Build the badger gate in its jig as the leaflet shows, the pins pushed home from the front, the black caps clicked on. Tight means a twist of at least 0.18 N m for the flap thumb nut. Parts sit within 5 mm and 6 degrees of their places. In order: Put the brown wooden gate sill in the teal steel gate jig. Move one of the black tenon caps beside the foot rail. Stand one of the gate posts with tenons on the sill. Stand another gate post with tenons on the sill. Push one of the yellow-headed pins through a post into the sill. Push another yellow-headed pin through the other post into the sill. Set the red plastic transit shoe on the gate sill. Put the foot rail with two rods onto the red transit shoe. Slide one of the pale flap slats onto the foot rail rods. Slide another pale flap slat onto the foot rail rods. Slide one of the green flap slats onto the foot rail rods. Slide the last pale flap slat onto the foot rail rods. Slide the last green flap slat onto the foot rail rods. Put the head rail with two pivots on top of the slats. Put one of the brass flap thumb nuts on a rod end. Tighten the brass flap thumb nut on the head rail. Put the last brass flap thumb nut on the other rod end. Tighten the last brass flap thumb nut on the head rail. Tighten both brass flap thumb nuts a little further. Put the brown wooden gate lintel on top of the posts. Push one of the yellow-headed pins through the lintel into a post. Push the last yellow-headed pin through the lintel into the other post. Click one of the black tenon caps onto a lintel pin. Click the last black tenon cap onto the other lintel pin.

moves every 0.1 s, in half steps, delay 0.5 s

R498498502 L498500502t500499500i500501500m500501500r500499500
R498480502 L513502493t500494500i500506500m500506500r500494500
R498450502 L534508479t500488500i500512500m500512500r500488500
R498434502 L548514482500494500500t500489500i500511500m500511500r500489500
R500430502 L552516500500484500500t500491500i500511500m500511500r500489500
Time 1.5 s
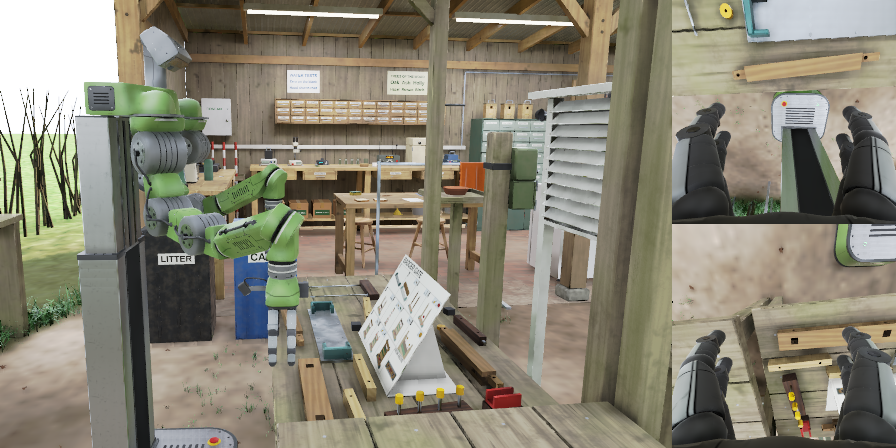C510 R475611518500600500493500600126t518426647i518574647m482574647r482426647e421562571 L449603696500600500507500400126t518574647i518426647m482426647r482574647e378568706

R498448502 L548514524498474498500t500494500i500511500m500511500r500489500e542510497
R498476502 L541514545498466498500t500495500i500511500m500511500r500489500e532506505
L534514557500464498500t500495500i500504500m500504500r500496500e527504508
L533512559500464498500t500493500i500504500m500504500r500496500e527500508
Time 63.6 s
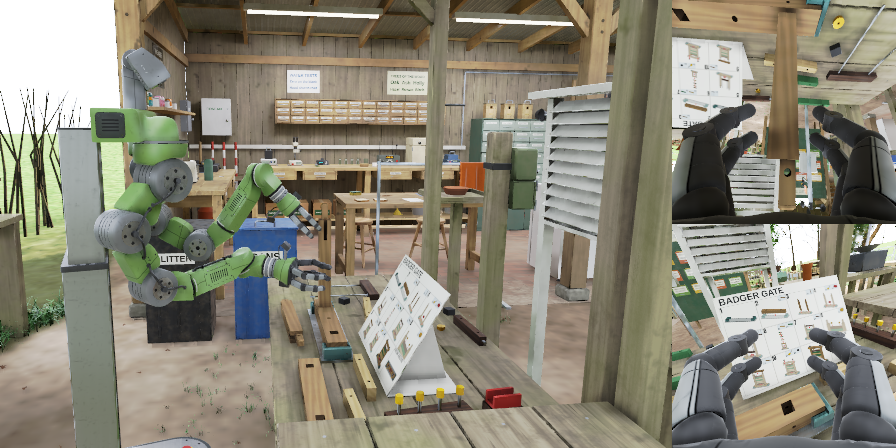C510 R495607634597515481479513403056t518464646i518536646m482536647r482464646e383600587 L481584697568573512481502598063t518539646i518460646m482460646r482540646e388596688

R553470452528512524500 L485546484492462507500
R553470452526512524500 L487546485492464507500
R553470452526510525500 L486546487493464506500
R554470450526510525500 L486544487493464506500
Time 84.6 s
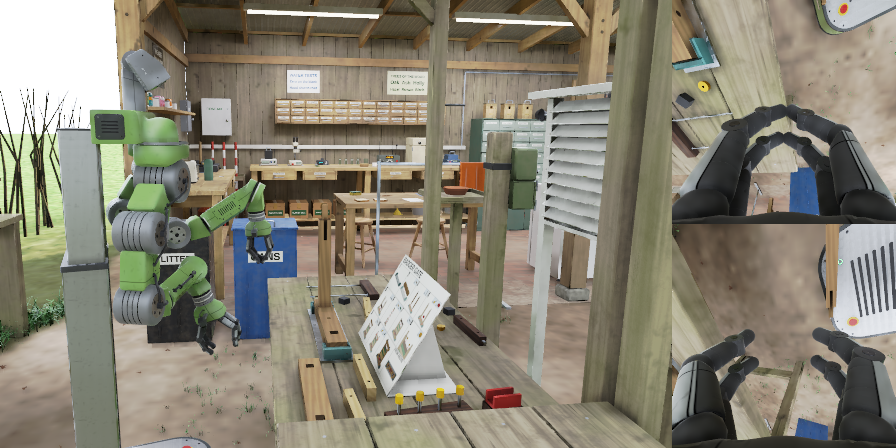C510 R415664641529595511405530499064t518460646i518540647m482540647r482460646e384603559 L432618736508599512400508504000t519509646i518496646m482494646r482506646e365587694

R493506492 L438494586514480493500
R499500497499500502500 L436494585512480493500
L437494583513480491500
L444494571512482493500
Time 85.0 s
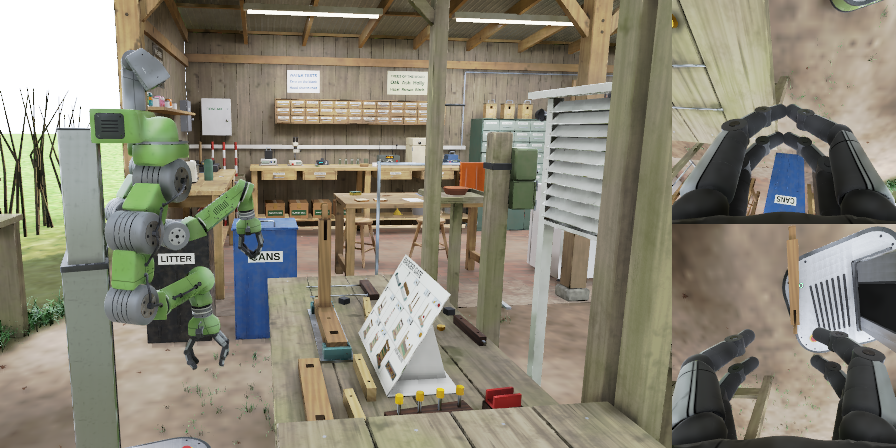C510 R405675634506600501401506488064t518460646i518540647m482540647r482460646e380604560 L420618757510597522401513489000t519509646i518496646m482494646r482506646e362589696

L457494553511488496500m500504498
L476496528507494499500
L492498507
Lr500497498
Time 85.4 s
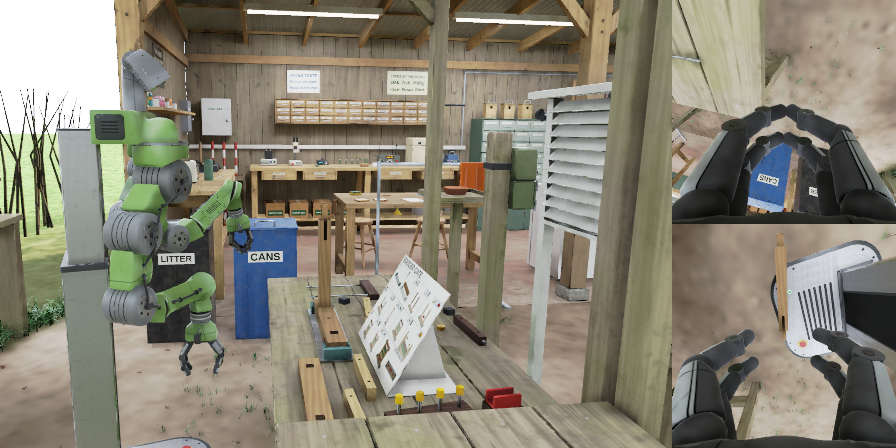C510 R402678631500600499401500486064t518460646i518540647m482540647r482460646e379604560 L407618776511594532405520475000t519509646i518496646m482494646r482506646e360592700

hold
hold
hold
L501500498
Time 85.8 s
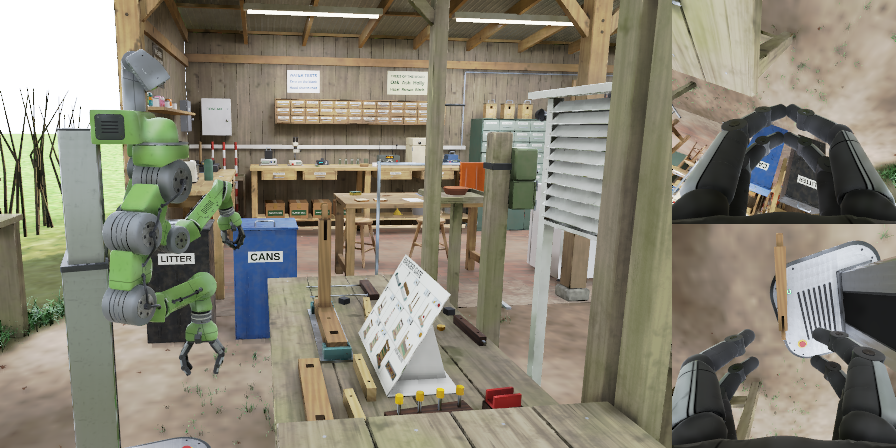C510 R402678632500600499401499486064t518460646i518540647m482540647r482460646e378604560 L398617789512591539409525468000t519509646i518496646m482493646r482506646e360594703

R501502498
hold
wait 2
R498500499 L499500497
R498506499 L499506497
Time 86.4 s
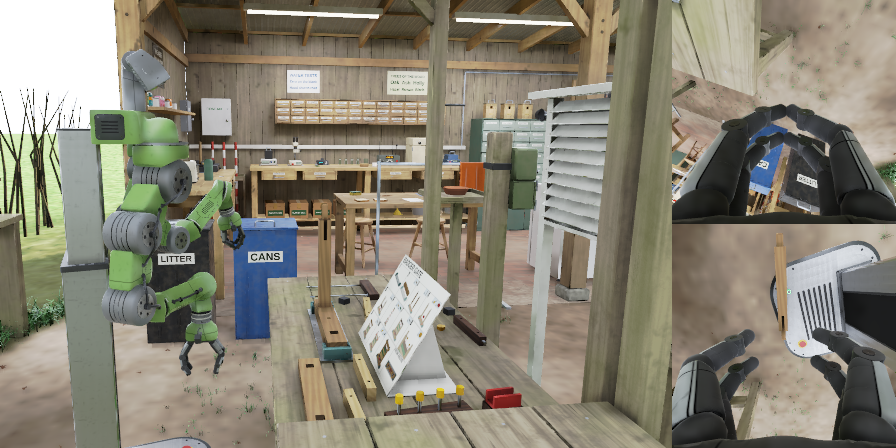C510 R402678631500600499401500486064t518460646i518540647m482540647r482460646e378604560 L398617789511591539409525468000t519509646i518496646m482494646r482507646e360594703

R500516500e500520500 L500516500e500516500
R500524500e500522500 L500524500e501528503
R500530500e499538497 L498530499e501536503
R498538499e499546497 L500536500e500538500
R498546499e501550498 L499546497e500548500
R501550498e500548500 L499550497e500550500
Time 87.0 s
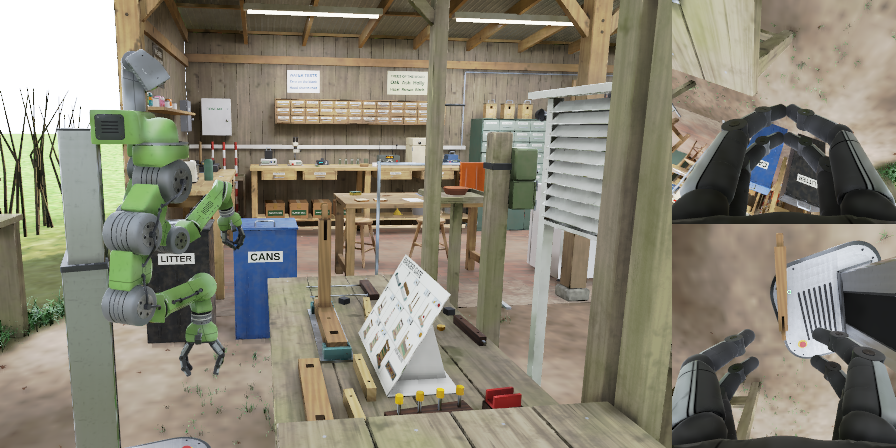C510 R402679631500600499401499486064t518460646i518540647m482540647r482460646e378604560 L398617788512591539409525468000t519509646i518496646m482494646r482507646e359595702

R500556500e500548500 L500556500e499550497
R500554500e500546500 L500552500m500503499e499548497
R500546500e501544498 L498544499e500546500
R500544500e501544498 L498542499e500546500
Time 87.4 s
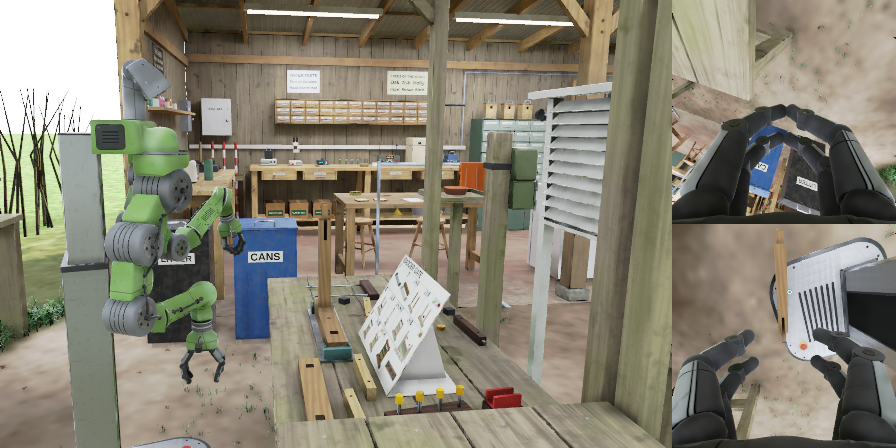C510 R402686631500600499401499486064t518460646i518540647m482540647r482460646e378612560 L398625789511591539409525468000t519509646i518496646m482494646r482507646e360602703

R498544499e501544498 L500542500m500503498e500544500
R498544499e501544498 L500544500e500544500
R500542500e501544498 L499542497i500503498e500544500
R500544500e498544499 L499544497e500544500
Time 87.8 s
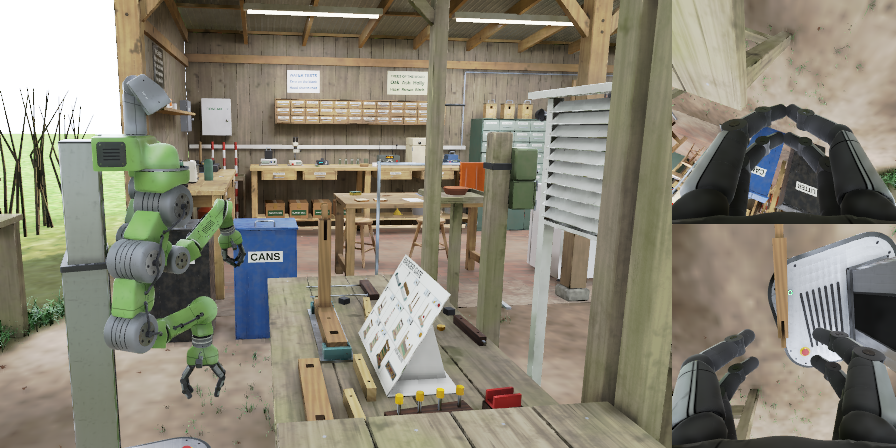C510 R402698631500600499401499486064t518460646i518540647m482540647r482460646e378623560 L398636789511591539409525468000t519509646i518496646m482494646r482507646e359613702

R500540500e498544499 L500540500e500542500
R500540500e499544497 L500540500e500542500
R500544500e501544498 L498542499e500544500
R499546497e501544498 L498544499e500546500
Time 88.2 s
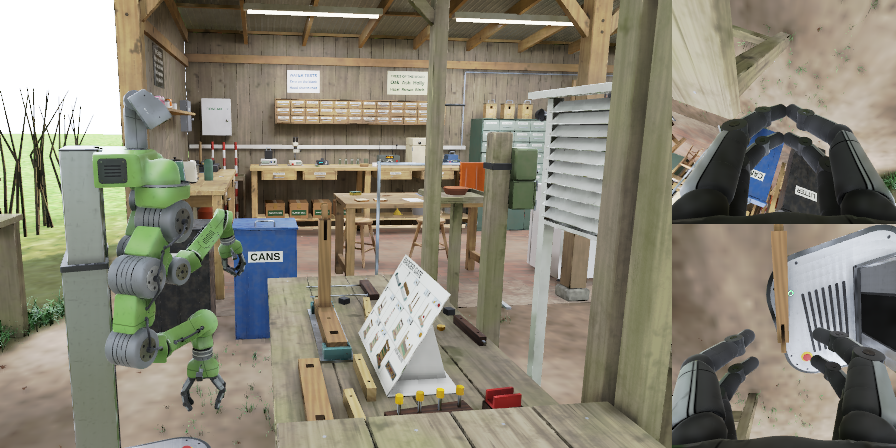C510 R402708631500600499401500486064t518460646i518540647m482540647r482460646e378632560 L398646789511591539409525468000t519509646i518496646m482493646r482506645e359623702

R498544499e501544498 L500544500e500546500
R500542500e500544500 L500544500e500544500
R500542500e500542500 L500542500e500542500
R500542500e500542500 L499540497e500542500
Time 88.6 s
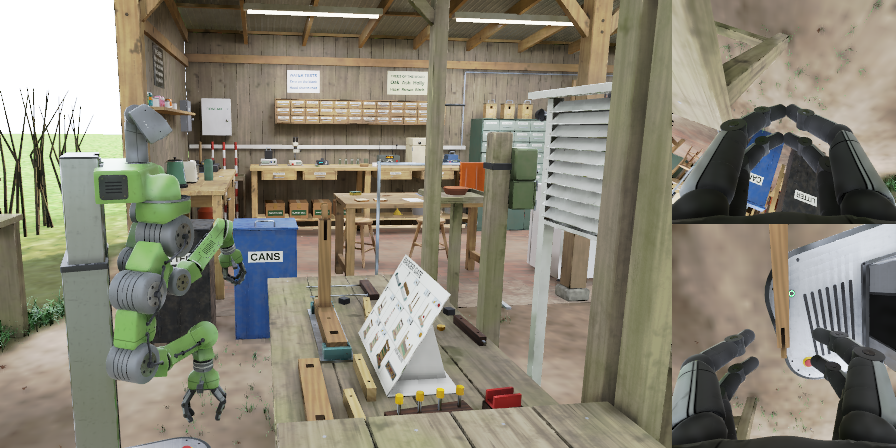C510 R402717631500600499401500486064t518460646i518540647m482540647r482460646e378642560 L398656789512591539409525468000t519508646i518495646m482493645r482506645e359632702

R500540500e501542498 L499538497e500542500
R500540500e501542498 L498540499e500542500
R499542497e501542498 L500542500e500542500
R498540499e501542498 L500540500e500542500
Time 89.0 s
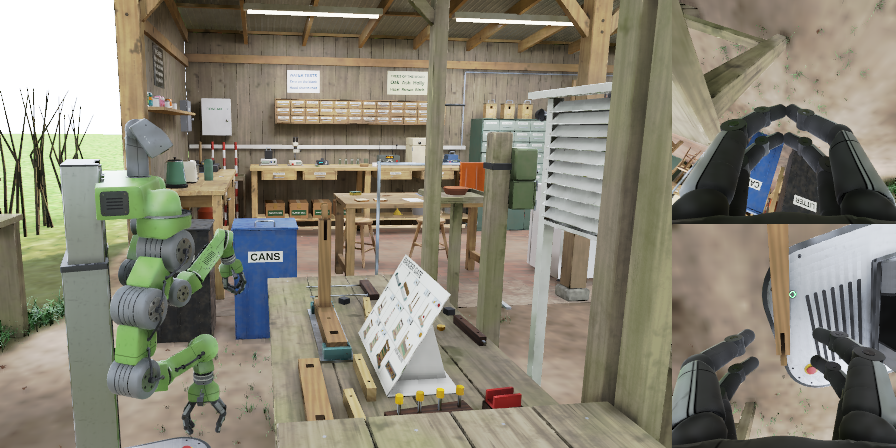C510 R402727631500600499401500486064t518460646i518540647m482540647r482460646e378652560 L398666789511591539409525468000t519508646i518495646m482493645r482506645e359642702

R500540500e500542500 L500538500e500542500
R500540500e500542500 L498538499e500542500
R500540500e500542500 L498540499e500542500
R500536500e499540497 L500536500e502540501
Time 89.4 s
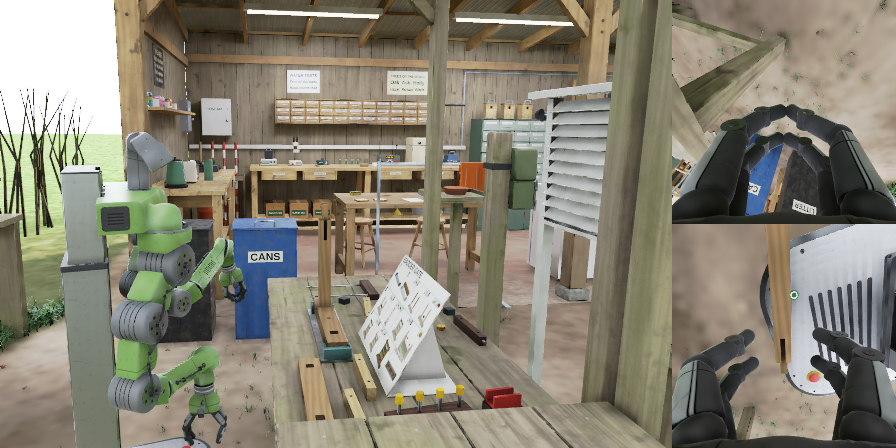C510 R402737631500600499401500486064t518460646i518540647m482540647r482460646e378661560 L398675788512591539409525468000t519508646i518495646m482493645r482506645e359652702

R500528500e499538497 L500528500e501534503
R498520499e499528497 L501518498e501524503
R500512500e501514498 L499512497e500514500
hold
